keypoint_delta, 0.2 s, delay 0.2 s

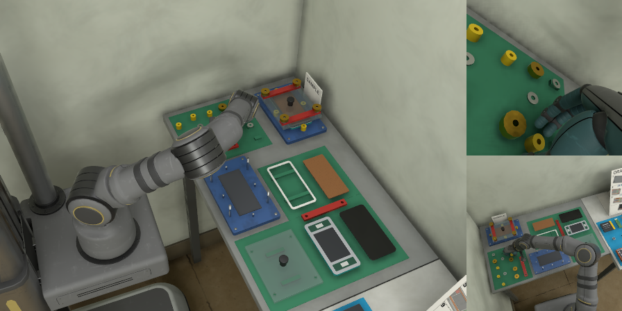R 15 1106 1089, 1 100 0, 3 0 100, 30, tips 13 18 105, 18 61 105, 4 61 105. Base. Camera 1923, 0 75 66, 100 0 0

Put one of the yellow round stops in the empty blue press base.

R500499500501501511500501490t500506500i500495500m500495500
